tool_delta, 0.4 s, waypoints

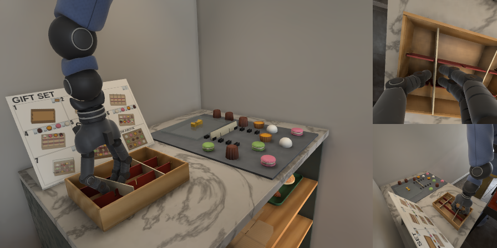R -219 319 529, 5 100 5, 56 -7 82, 16, tips 0 -20 177, 15 18 178, -15 18 178. Base. Camera 1225, -2 30 95, 100 6 0

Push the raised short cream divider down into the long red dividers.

R499501501501500499484t500510500i500492500m500491500 B500500500
